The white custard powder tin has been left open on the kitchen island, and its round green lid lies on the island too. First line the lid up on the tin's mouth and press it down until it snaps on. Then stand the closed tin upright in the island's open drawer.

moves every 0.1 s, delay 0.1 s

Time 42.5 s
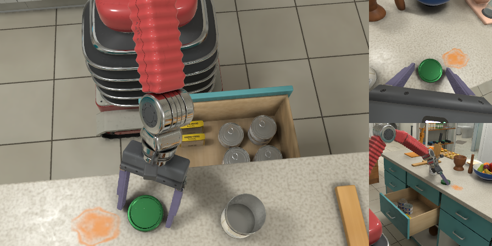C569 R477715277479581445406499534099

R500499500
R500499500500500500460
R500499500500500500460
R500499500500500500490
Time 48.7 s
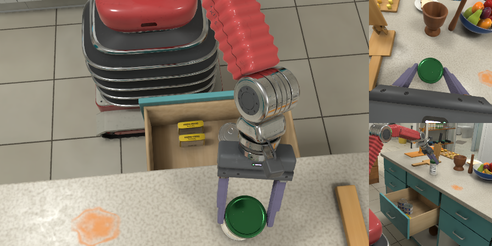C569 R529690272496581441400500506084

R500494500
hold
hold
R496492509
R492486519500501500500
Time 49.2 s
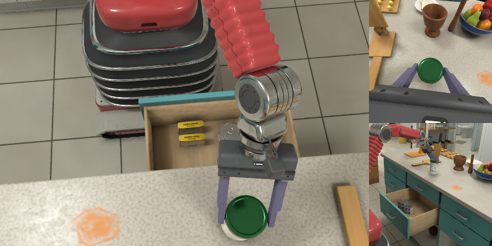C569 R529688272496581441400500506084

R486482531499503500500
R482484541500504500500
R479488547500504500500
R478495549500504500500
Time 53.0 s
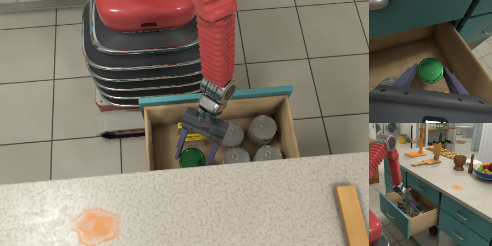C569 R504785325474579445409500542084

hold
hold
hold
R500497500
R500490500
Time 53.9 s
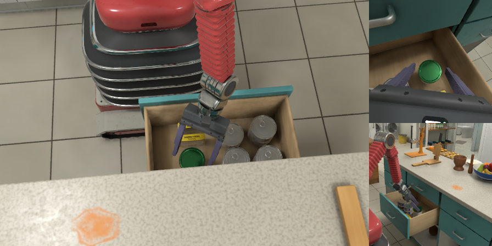C569 R504777326475579445409500542100

R502455512
R503456515500500500500
R503458516
R502465514
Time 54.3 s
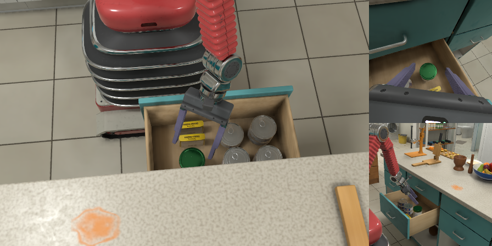C569 R505761329475579445409500542100

R501473511
R501485507
hold
hold
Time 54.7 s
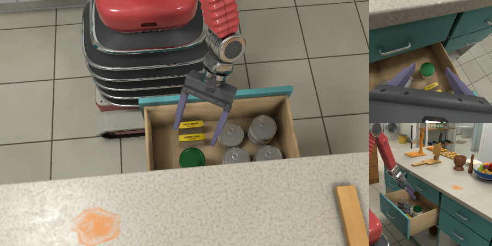C569 R506747335475579445409500542100

hold
hold
hold
hold
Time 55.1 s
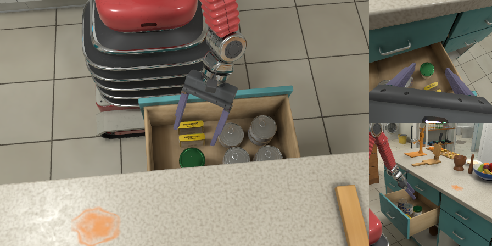C569 R506747335475579445409500542100

hold
hold
hold
hold
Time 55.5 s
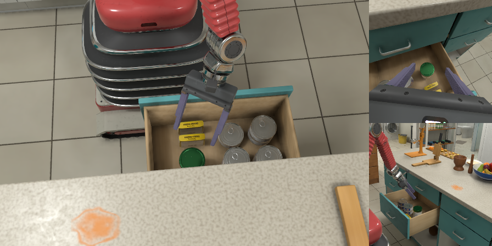C569 R506747335474579445409500542100

done
